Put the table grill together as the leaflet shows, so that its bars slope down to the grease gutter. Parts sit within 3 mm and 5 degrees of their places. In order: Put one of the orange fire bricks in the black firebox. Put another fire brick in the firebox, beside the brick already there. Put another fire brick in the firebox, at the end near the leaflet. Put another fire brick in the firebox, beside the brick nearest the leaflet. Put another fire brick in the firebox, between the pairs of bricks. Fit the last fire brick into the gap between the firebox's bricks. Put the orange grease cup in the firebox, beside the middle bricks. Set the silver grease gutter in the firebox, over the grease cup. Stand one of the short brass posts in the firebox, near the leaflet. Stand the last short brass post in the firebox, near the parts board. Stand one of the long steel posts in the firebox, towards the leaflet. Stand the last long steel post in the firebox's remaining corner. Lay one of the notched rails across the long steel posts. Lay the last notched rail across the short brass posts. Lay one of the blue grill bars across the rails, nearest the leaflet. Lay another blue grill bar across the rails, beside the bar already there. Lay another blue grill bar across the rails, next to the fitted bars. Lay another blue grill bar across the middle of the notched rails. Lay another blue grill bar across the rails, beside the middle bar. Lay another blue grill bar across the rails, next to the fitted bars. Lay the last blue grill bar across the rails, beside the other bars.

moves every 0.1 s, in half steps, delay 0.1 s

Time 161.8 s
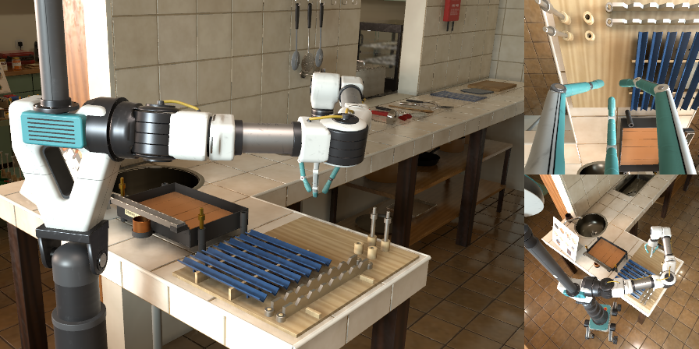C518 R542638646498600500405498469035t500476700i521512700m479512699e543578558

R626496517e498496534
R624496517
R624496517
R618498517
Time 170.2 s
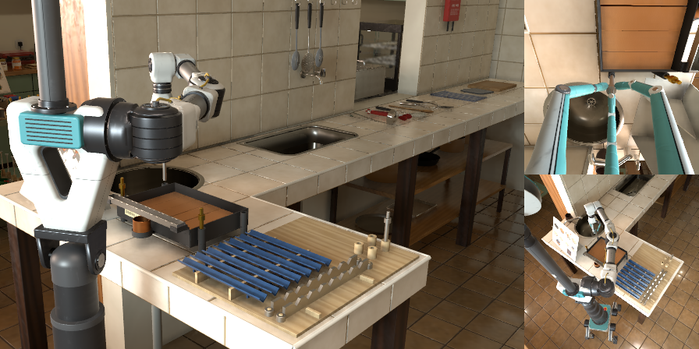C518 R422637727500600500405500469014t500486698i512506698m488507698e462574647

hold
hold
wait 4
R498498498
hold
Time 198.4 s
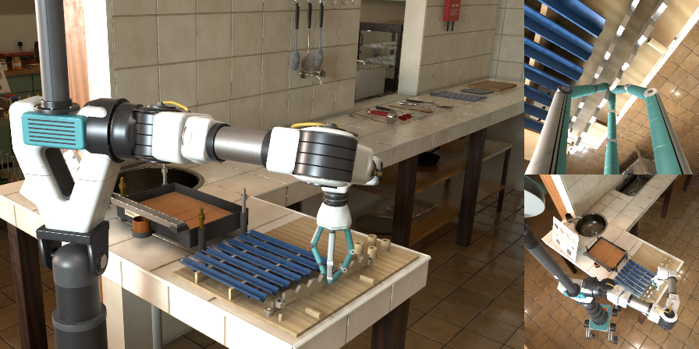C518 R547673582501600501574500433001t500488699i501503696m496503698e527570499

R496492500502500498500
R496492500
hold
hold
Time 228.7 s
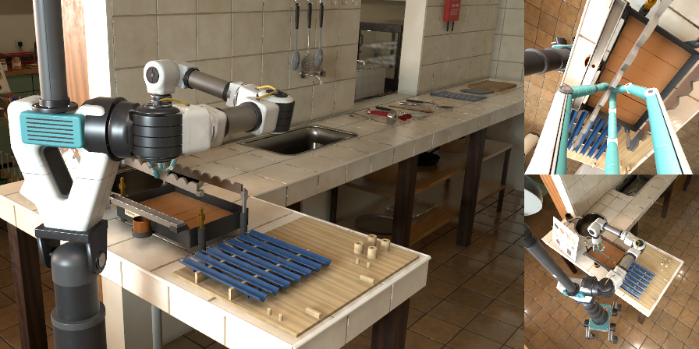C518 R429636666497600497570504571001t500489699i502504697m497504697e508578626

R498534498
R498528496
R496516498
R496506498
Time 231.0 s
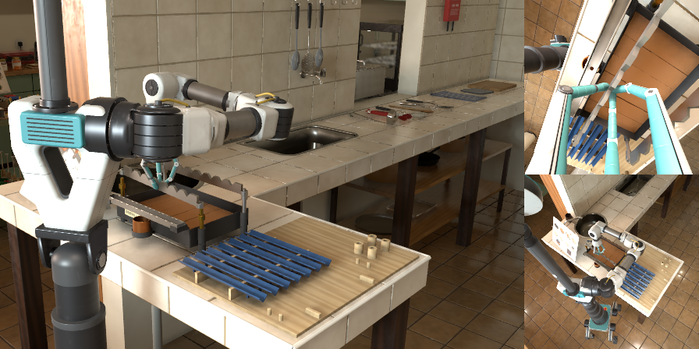C518 R429644665497600496568505573001t500489699i502504697m497504697e507583627

R496494498500496500500
hold
hold
hold
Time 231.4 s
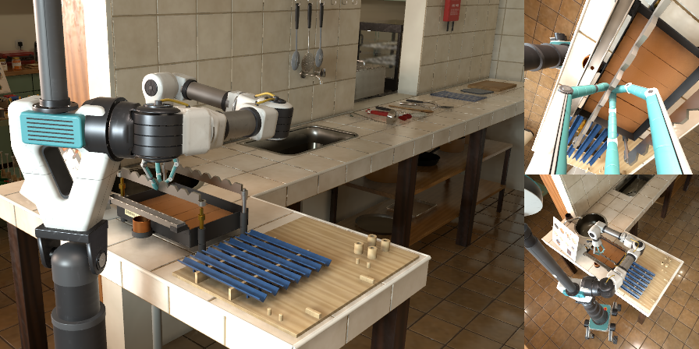C518 R428644665498600496566505575001t500489699i502504697m497504697e507583627

hold
hold
R498496498500502500500
hold
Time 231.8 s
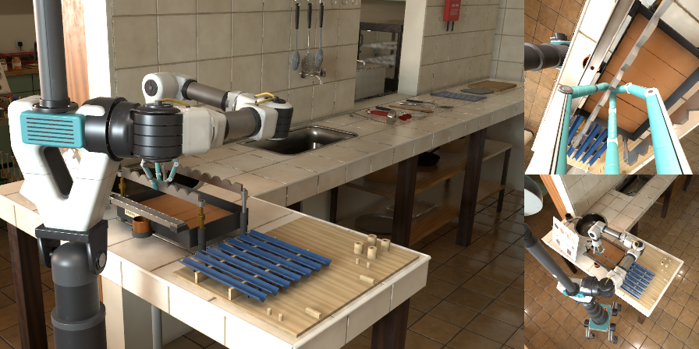C518 R428644665498600496566505575001t500489699i502504697m497504697e507583627

hold
hold
R496496498
hold
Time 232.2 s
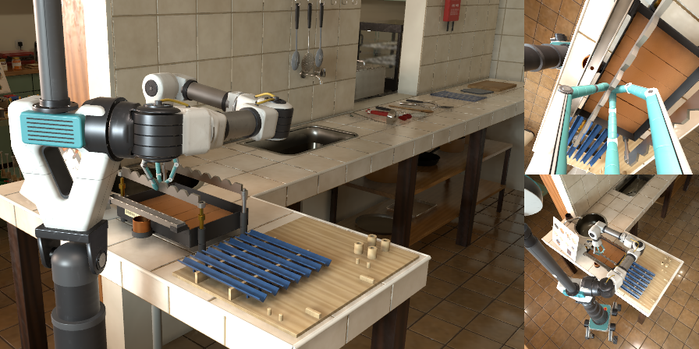C518 R429644665498600496566505575001t500489699i502504697m497504697e507583627

R496496498500502500500
R498498498
R498502498
R498506498
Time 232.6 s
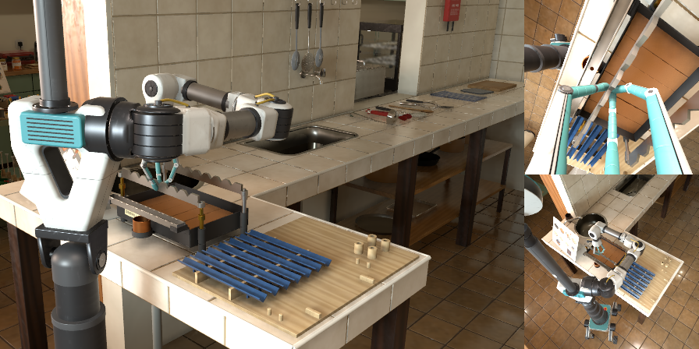C518 R428644665497600496567505574001t500489699i502504697m497504697e507583627

R496506498
R496504498
hold
hold
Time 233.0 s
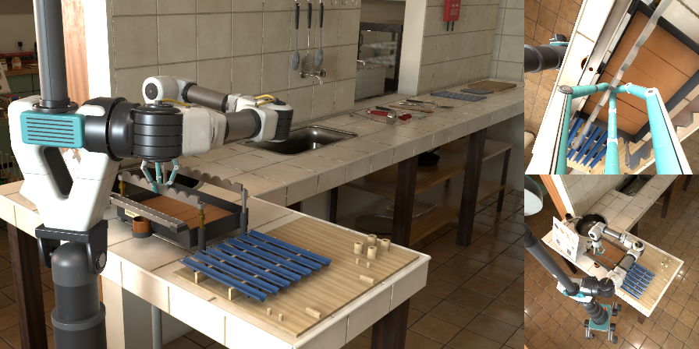C518 R428646665497600496567505574001t500489699i502504697m497504697e507584626

hold
R498498496
R498502498
R498504498
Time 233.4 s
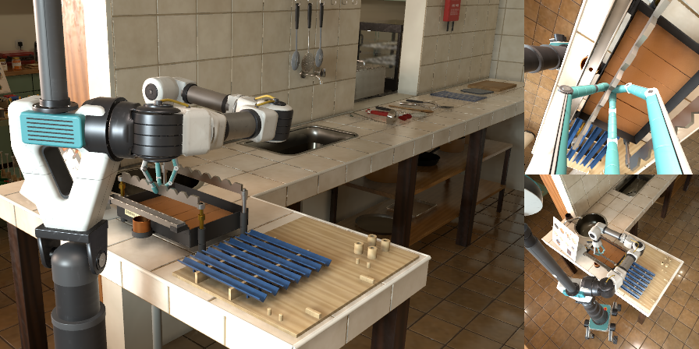C518 R428647665497600496567505574001t500489699i502504697m497504697e507584626

R498504498
R496502498
hold
hold
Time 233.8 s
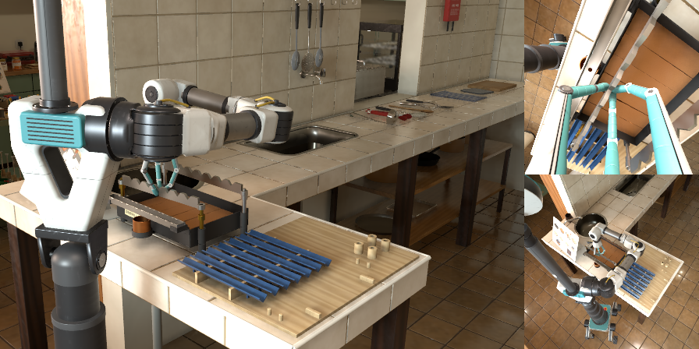C518 R428648665497600496567505574001t500489699i502504697m497504697e507585626

hold
R498500498
R498506498
hold
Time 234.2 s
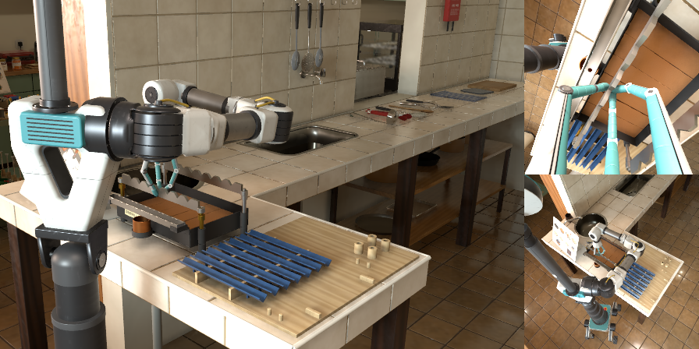C518 R428649665497600496567505574001t500489699i502504697m497504697e507585626

hold
hold
hold
R496498496t500509497i493494496m508494496
Rt500499500i500500501m500500501
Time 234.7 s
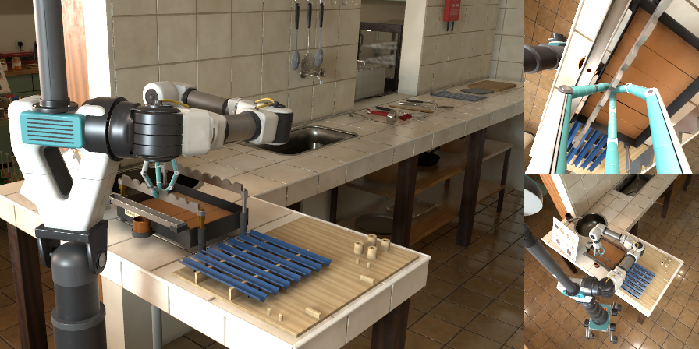C518 R428650665497600496567505574001t500488699i502504697m497504697e507586626

Ri501500500m499500500
R498496498t500499500i501500500m498500500
Rt500498499i502500499m498500499
Rt500498500i502501500m498501500
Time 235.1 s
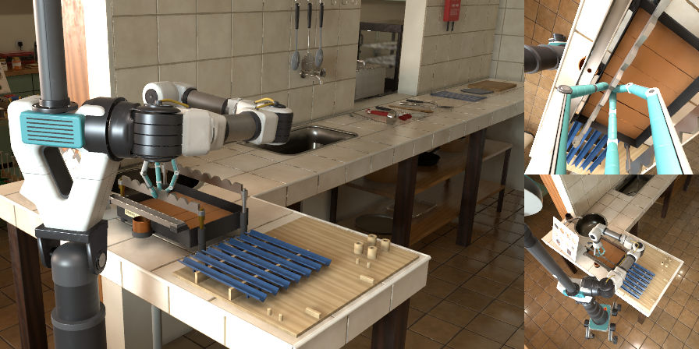C518 R428650665497600496567505574006t500486699i504506697m495506698e507586626

Rt500496500i503501500m498501500
Rt500498501i506502501m494502501
Ri507502502m493502501
Ri506502502
Ri504501501m497501501
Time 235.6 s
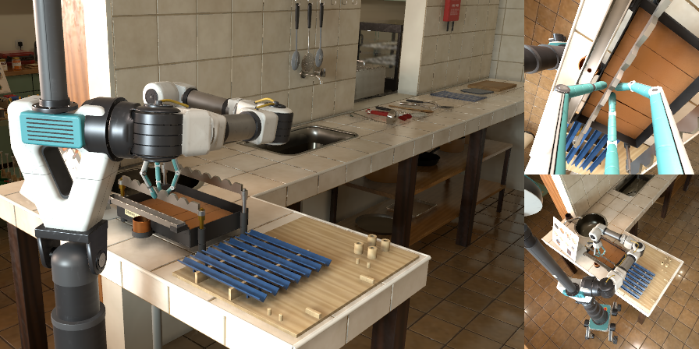C518 R428650665497600496567505574015t500483699i509507698m490507699e507586626

hold
Rm499500500
Rm499500500
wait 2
R498464498
R502428498498500502500
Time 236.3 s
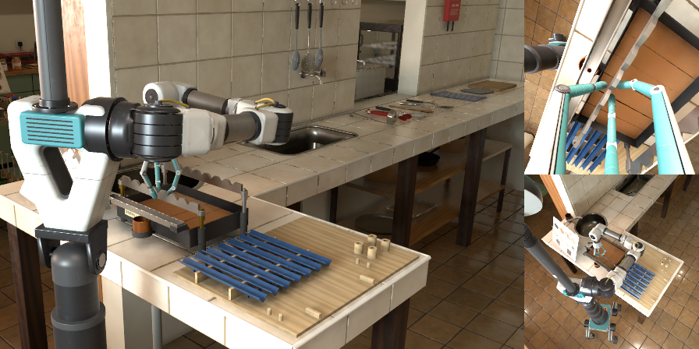C518 R428650665497600496567505574021t500483699i514509699m485509699e507586626

R520400494494500506500
R546400486490500508500t500503500i498499500m502499500
R582426479486500512500t500504498i495497498m506497498
R610458473482500516500t500502500i499499500m502499500
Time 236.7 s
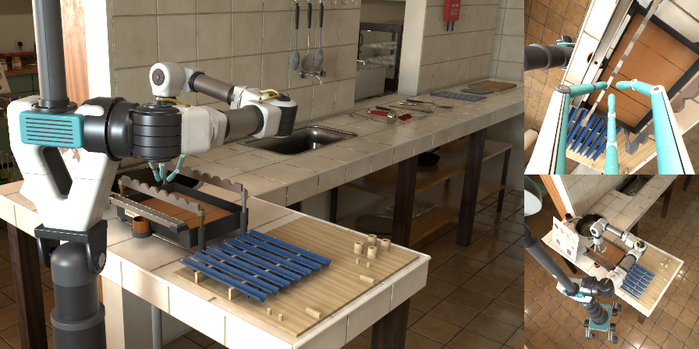C518 R433635664494600492567510574018t500485699i513508699m486508699e510580624

R628484469480500518500t500504499i495497498m505497498
R632496469480500518500t500509497i489493496m511493496
R630500467482500516500t500499501i501501501m498501501
R628500467482500516500t500495502i506503503
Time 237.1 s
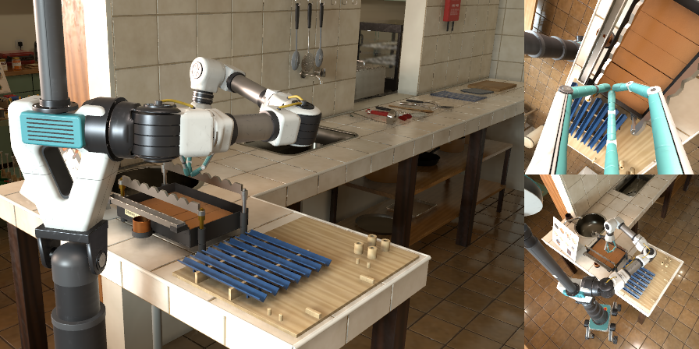C518 R452631659484597482565523572004t500491697i507504697m494504697e523581610

R630500467482500514500
R630500467480500516500e543486424
R630500467480500514500e535480434
R630500467482500514500e529482442
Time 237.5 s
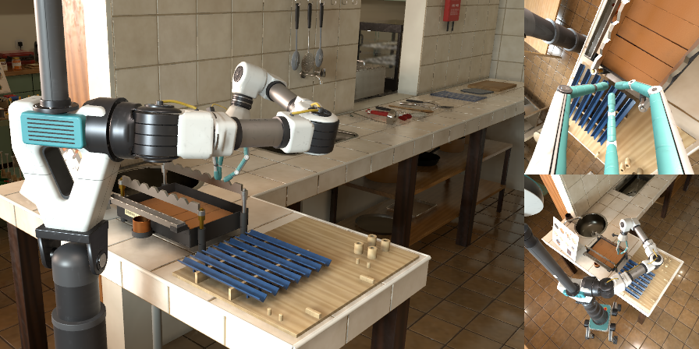C518 R477632652473592471562540568015t500486699i512507700m488507699e532582596

R630500467484500514500e522482452
R630502467484500514500e518474458
R628506467484500514500e512476470
R626518467484498514500
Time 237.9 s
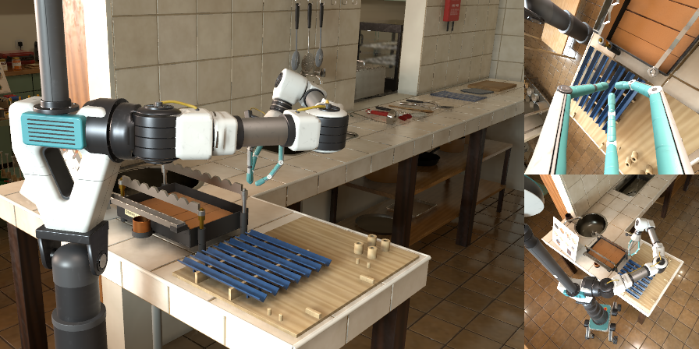C518 R500632646465585462557552563016t500486699i512507700m488507699e537578586

R618542469482498514500e500480504
R606568473482500514500e492486518
R584592479484500512500e486506534
R560610485488500510500
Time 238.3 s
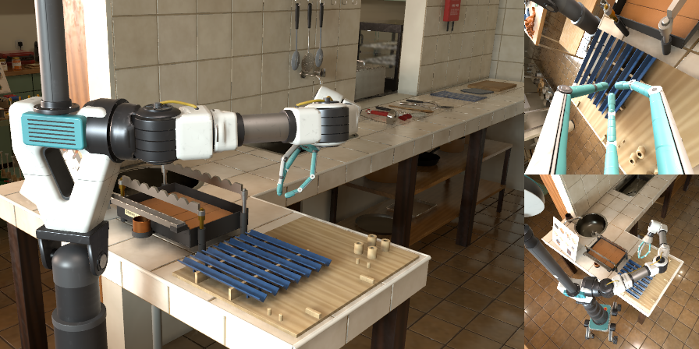C518 R520640640457577453552564557016t500486699i512507700m488507699e537575585

R536622488490498508500
R518622494492498506500
R506606496
R500580498498500500500
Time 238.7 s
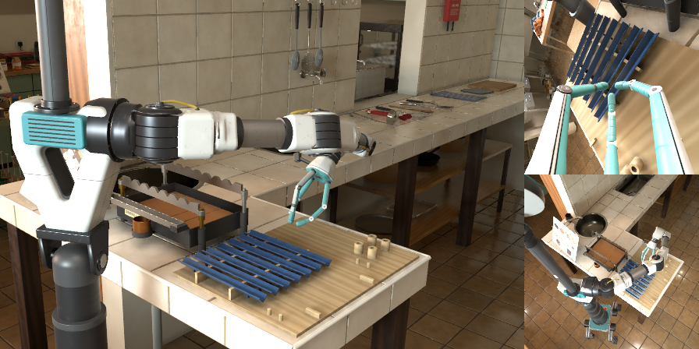C518 R527660638453571448547571553016t500486699i512507700m488507699e534583593

R496546496
R496520496
hold
hold
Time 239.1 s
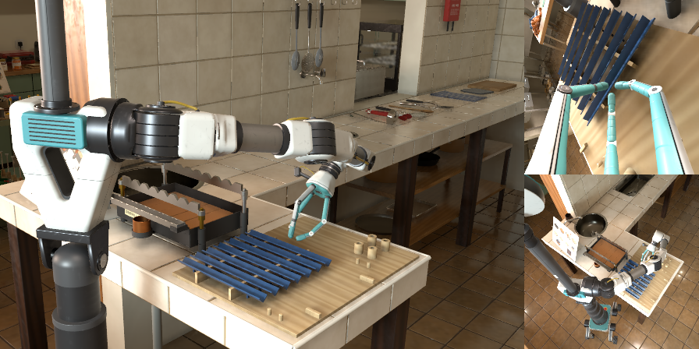C518 R527669638452570447547571552016t500486699i512507700m488507699e531589596

hold
R490514492
R484530484
R478540478
R478534476
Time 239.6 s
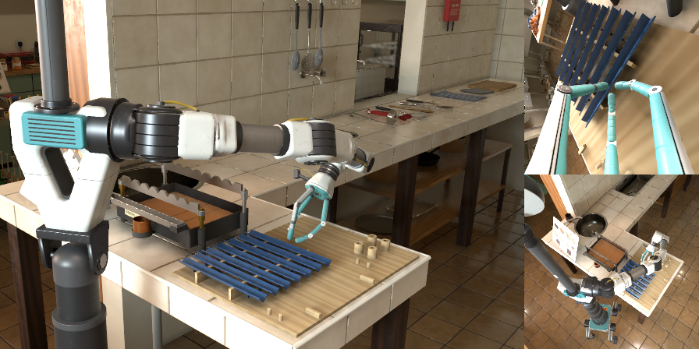C518 R526671637453571447547571553016t500486699i512507700m488507699e532589595

R484520484
R490508490
hold
Rt500502500i497499500m502499500
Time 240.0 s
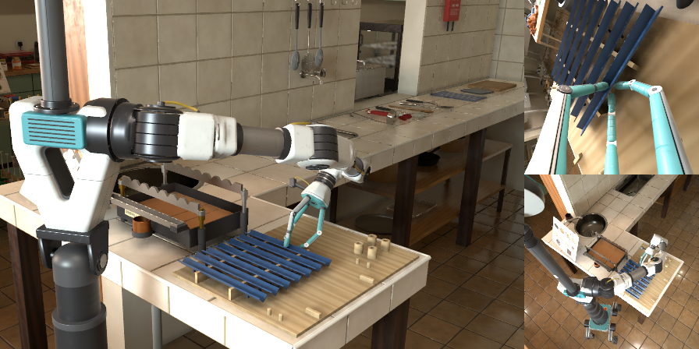C518 R524676635453571447547571553016t500486699i512507700m488507699e533591592

Rt500505500i495498500m504497500
Ri495497500m504497500
Rt500505500i496497500m504497500
Rt500499500i496497500m504498500
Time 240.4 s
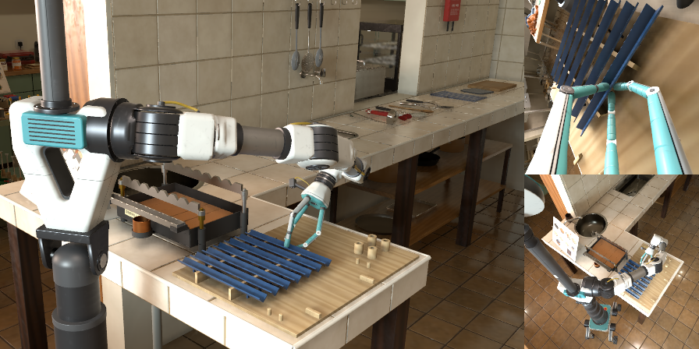C518 R524676635453571447547571553008t500489700i508505700m491505700e533591592

Ri495497500m505498500
Rm505498500
Rt500507498i494497497m506497497
Rt500513496i488493494m512493494
Rt500517494i482490491m517490491
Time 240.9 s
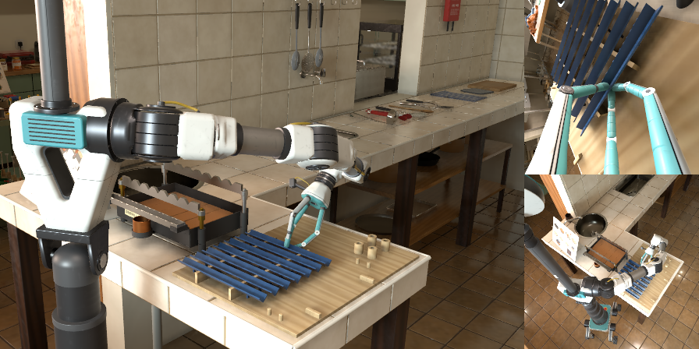C518 R524676635453571448547571553002t500489700i505502700m495503700e533591592

hold
Rm516491492
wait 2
R498464498500502500500
R498430498
R498394500500504500500t500513495
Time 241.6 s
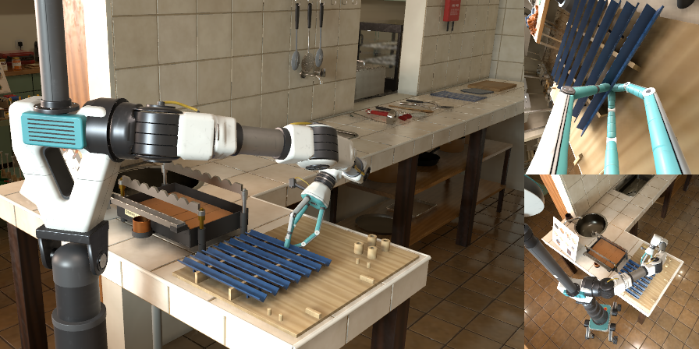C518 R523675634453571447548571552000t500492699i504503700m496503699e533591592

R494376500500508500500e516452478
R486370504502514500500e516448470
R476370508502518502500
R460378518502526502500
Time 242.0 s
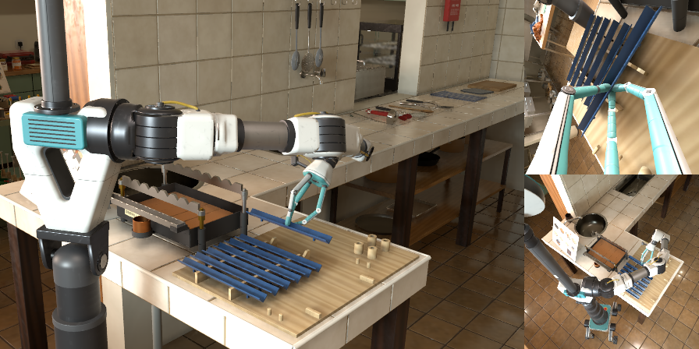C518 R523656635451571450550570551000t500492699i504503700m496503699e536582586

R444392527502532502500
R426410539502538502500
R412428545502542502500
R402450551502546504500
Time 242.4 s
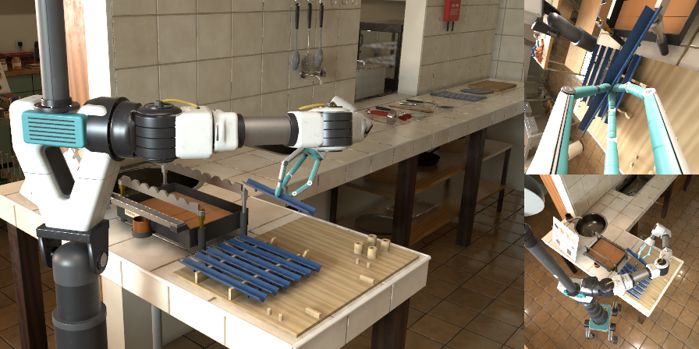C518 R514638641443572461558569542000t500492699i504503700m496503699e539577581

R395468555504548504500
R391484557504548504500e506504476
R389492557504548504500e506502480
R389496557504550504500e506502480
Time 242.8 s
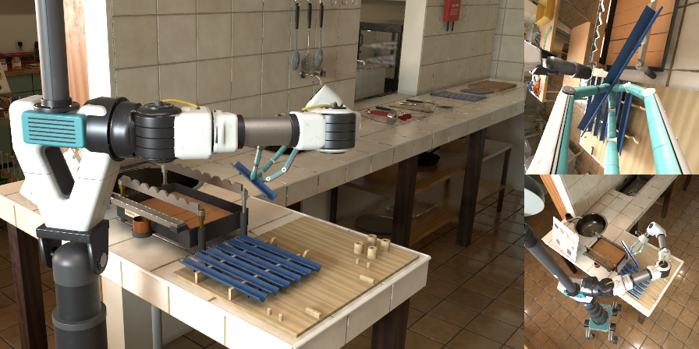C518 R497631651434572479567569526000t500492699i504503700m496503699e540577577

R389496557504550504500e504506480
R389496557504550504500e504504486
R389498557506550504500e502506488
R387498559506550506500e502502496
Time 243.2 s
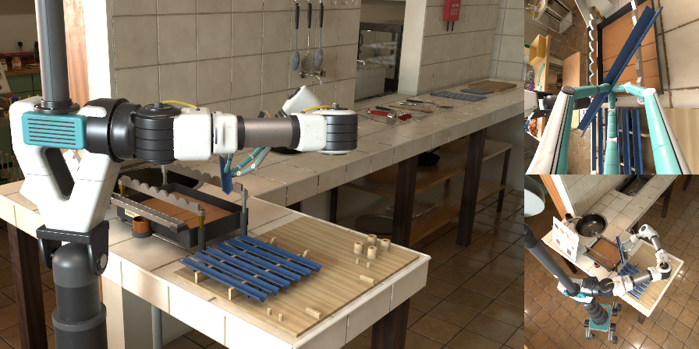C518 R478631663430571500571570507000t500492699i504503700m496503699e540577574

R387498559506550506500
R387498559506548506500
R385498559506548504500
R385498557506548504500
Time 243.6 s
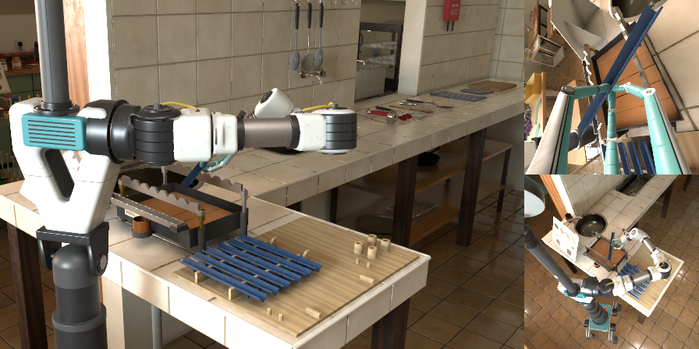C518 R459631675431569523568572488000t500492699i504503700m496503699e540576576

R383498559504546504500
R383496559506542506500
R383498561504538506500e461452590
R387498559504532504500e451444598
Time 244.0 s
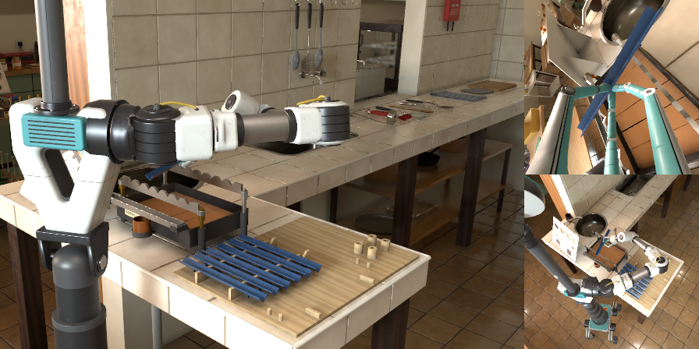C518 R440631687439567542561574472000t500492699i504503700m496503699e537574586

R395500555504526502500e441440599
R420514541502520502500e447458580
R446528525502514502500
R474538510
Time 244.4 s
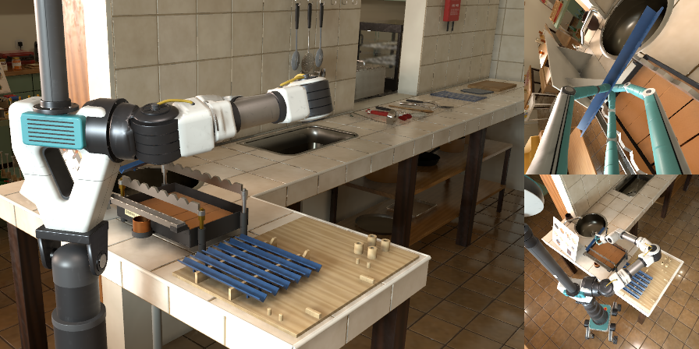C518 R423632698445565553554576464000t500492699i504503700m496503699e527563603

R490540502
R498530498500502500500
hold
hold
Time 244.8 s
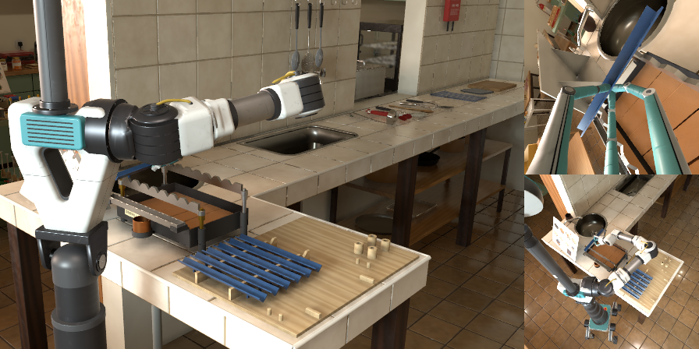C518 R420639700447564555552576462000t500492699i504503700m496503699e524564608

hold
hold
hold
hold
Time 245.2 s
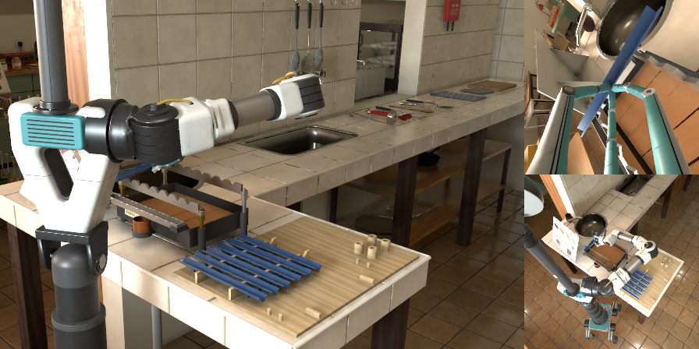C518 R420640700447564555552576462000t500492699i504503700m496503699e524564608

R496506498502500498500
R494514500502502496500
R494522500
R494522498
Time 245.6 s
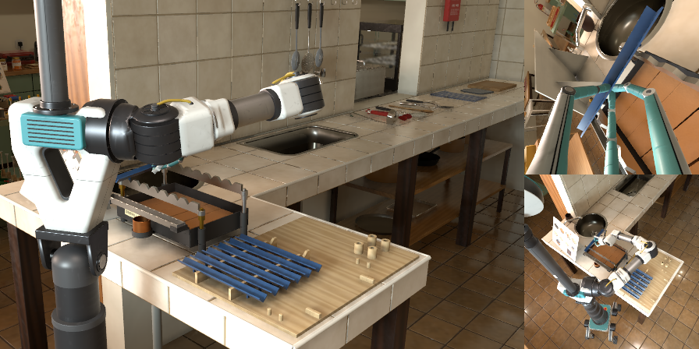C518 R420641700448564556553576462000t500492699i504503700m496503699e524564609

R496516496t500509497i489493494m510493495
Rt500500499i500499498m500499498
Rt500494500i508503499m493503500
R496498498t500493501i508503501m492503501
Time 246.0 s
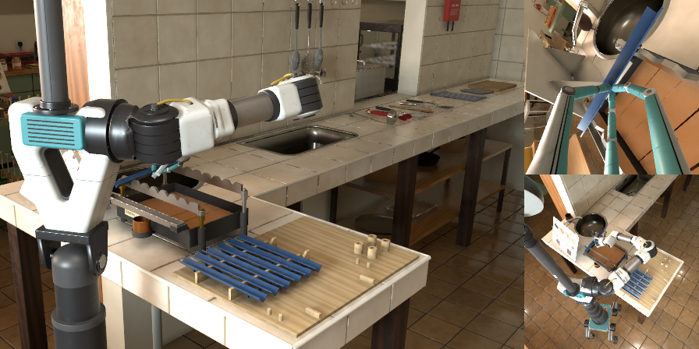C518 R420644701448565556553576462001t500492699i504504699m495504699e523565610

Ri507503501m493503501
Ri504501501m496501501
Rt500501500
Rt500501500i500499500m500499500
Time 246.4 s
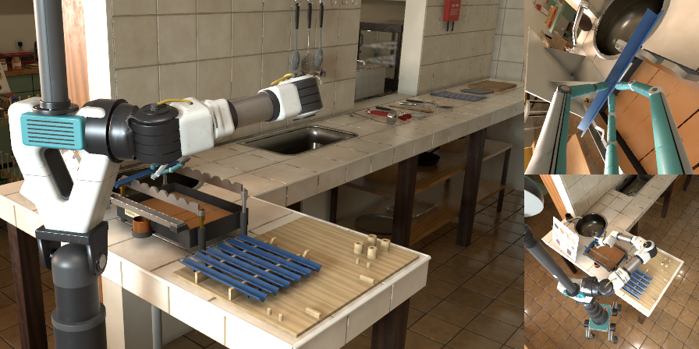C518 R420644701448565556553576462017t500485700i513508700m487508700e523565610

Rm501500500
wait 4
R496500496
hold
hold
hold
R504478488500498498500e510486484
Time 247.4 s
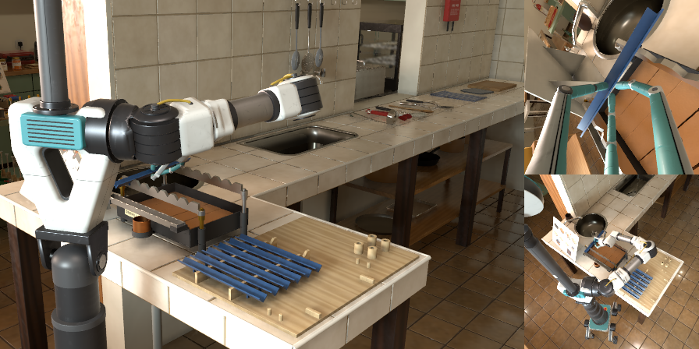C518 R420645701448565556553576462016t500486700i513507700m487508700e523565610

R514454478500496498500
R534430468500490498500
R552422458500484498500
R579440447500474498500
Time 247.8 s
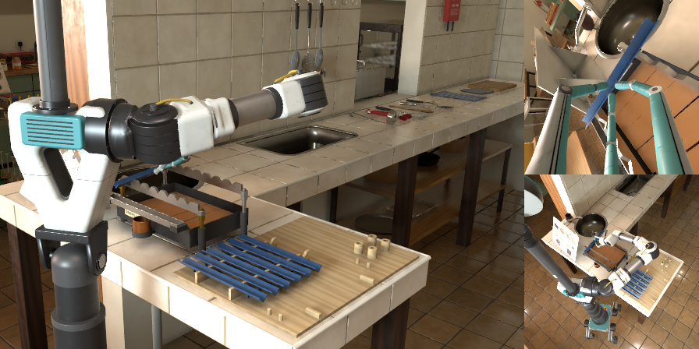C518 R424637697447565554555575463016t500486700i513507700m487508700e526562605

R597466435500464498500
R611490429498456498500
R615496427498452498500
R613496429498450498500
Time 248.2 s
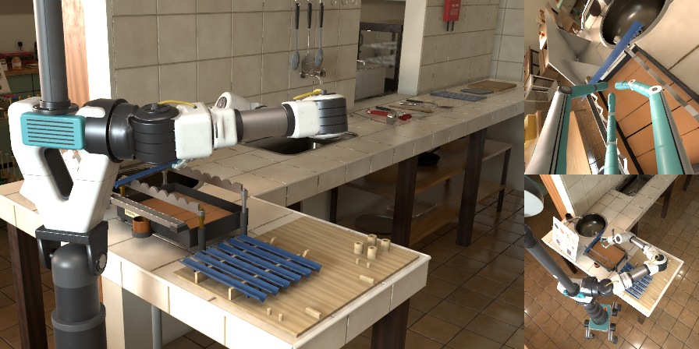C518 R441632685439567542563573475016t500486700i513507700m488508700e536571586

R609496427500450498500e521524430
R609496429500450498500e515508446
R611496429498450496500
R611496429498450496500
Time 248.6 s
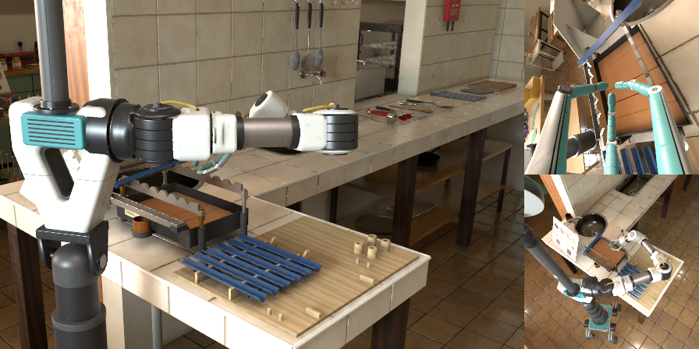C518 R460632672430568522568573494016t500486700i513507700m488508700e541576573

R611496429496450496500
R611498429496450496500
R611498429496450494500
R609498431494450494500
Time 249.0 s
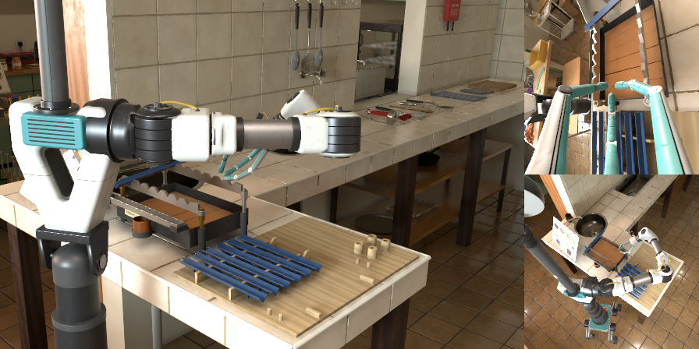C518 R480631658428569500569572513016t500486700i513507700m488508700e541577569

R609500431494450494500e496490516
R607508431494450494500
R605518431494450494500
R599540435494450494500
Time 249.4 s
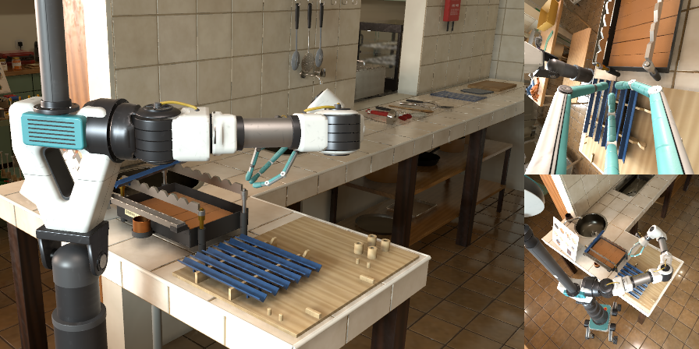C518 R499632644432570478563571531016t500486700i513507700m488508700e541576570

R589562441492452494500
R572590453492454494500
R554608465494456494500
R532622476494462494500
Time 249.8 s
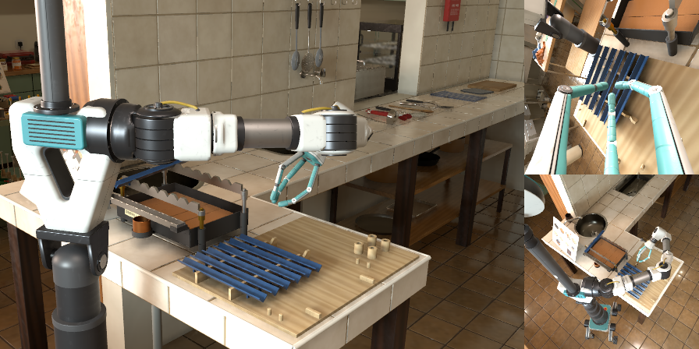C518 R515644633442570458554571545016t500486700i513507700m488508700e540578575

R516622486496470494500e480534552
R506608492498482496500e482530542
R500584496500490496500e486528532
R498550496
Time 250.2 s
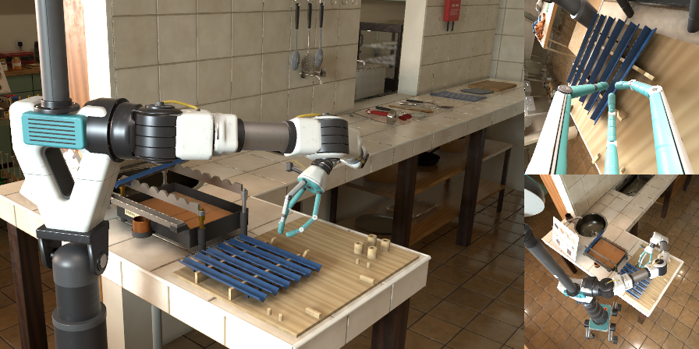C518 R519664630451570448547571552016t500486700i513507700m488508700e537584584

hold
hold
hold
hold
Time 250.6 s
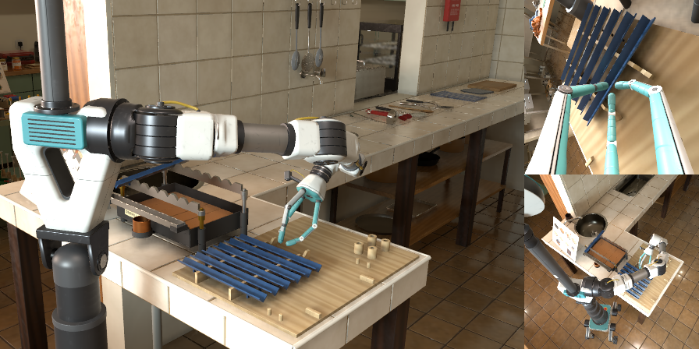C518 R520669630453571447547571552016t500486700i513507700m488508700e536586585

hold
hold
R498496500
R498494500
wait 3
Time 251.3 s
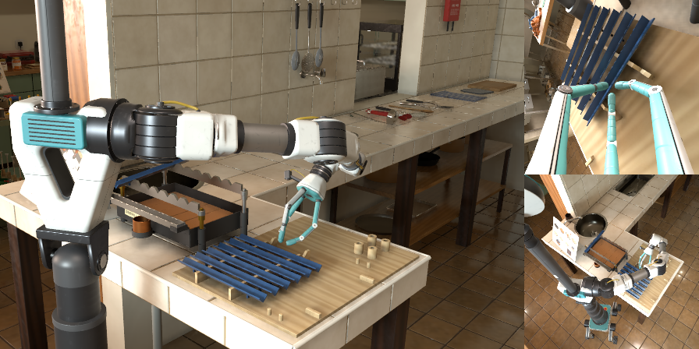C518 R520669630453571447547571552016t500486700i513507700m488508700e536586586

R490514492
R484530484
R478540478
R478534478
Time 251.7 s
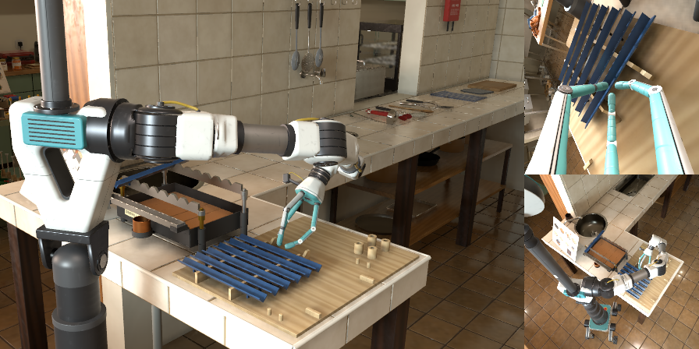C518 R518672629453571447547571552016t500486700i513507700m488508700e536586585

R484520484
hold
hold
Rt500504500i497499500m503498500
